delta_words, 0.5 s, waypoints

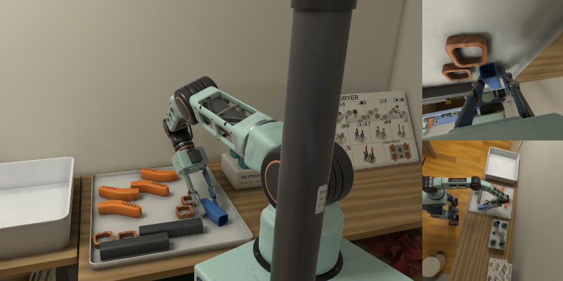R 0 575 966, 40 70 -59, 83 1 56, 45. Base. Camera 608, 0 35 94, 100 -1 0

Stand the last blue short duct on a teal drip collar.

R right 0 tipaway 0 close 45 B500500500
